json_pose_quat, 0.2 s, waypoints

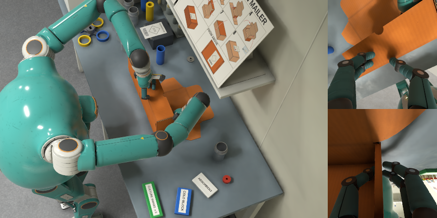R 442 -113 33, -68 -2 -74, 2 -100 1, 6, tips 0 -17 144, 12 8 143, -12 4 145. L 427 29 162, 17 -2 -99, -56 -82 -8, 33, tips 0 24 143, 12 -24 146, -12 -28 146. Base. Camera 71 -927 1662, 22 48 -85, 94 -35 4
{"right": {"position": [0.442, -0.113, 0.033], "rotation": [0.006, 0.932, 0.009, -0.362], "gripper": 0.006, "thumb": [0.000, -0.017, 0.144], "index": [0.012, 0.008, 0.143], "middle": [-0.012, 0.004, 0.145]}, "left": {"position": [0.427, 0.029, 0.162], "rotation": [0.014, -0.951, 0.296, -0.084], "gripper": 0.033, "thumb": [0.000, 0.024, 0.143], "index": [0.012, -0.024, 0.146], "middle": [-0.012, -0.028, 0.146]}, "base": [0.000, 0.000, 0.000]}

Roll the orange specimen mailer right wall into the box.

{"right": {"position": [0.442, -0.115, 0.033], "rotation": [0.009, 0.941, 0.008, -0.339], "gripper": 0.000, "thumb": [0.000, -0.013, 0.143], "index": [0.012, 0.011, 0.144], "middle": [-0.012, -0.003, 0.143]}, "left": {"position": [0.429, 0.033, 0.147], "rotation": [0.023, -0.952, 0.295, -0.081], "thumb": [0.000, 0.025, 0.145], "index": [0.012, -0.025, 0.146], "middle": [-0.012, -0.026, 0.146]}}
